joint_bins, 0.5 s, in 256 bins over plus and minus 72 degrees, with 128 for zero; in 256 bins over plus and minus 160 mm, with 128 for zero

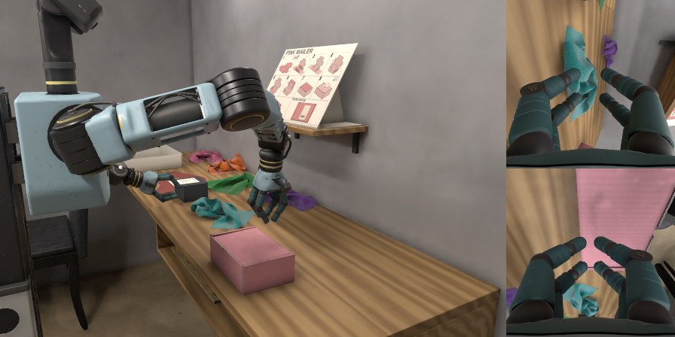R joints 109 25 -123 87 116 -61 -130, 514 -87 152, 0 14 -99, -100 -1 0, 8, tips 18 -12 131, 19 12 131, -19 12 131, -19 -12 131. L joints 84 109 -133 122 -65 -26 -41, 414 438 99, 92 0 -40, 40 0 92, 23, tips 19 20 131, 19 -20 131, -19 -20 131, -19 20 131. Torso joints 722. Base. Camera 10 -976 528, 45 86 -24, 89 -46 0

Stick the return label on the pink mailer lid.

128 129 128 128 128 128 128 18 128 128 128 128 128 128 128 128 128 128 128 128 128 128 128 129 129 128 126 53 128 128 128 128 128 128 128 128 128 128 128 128 128 131 222 129
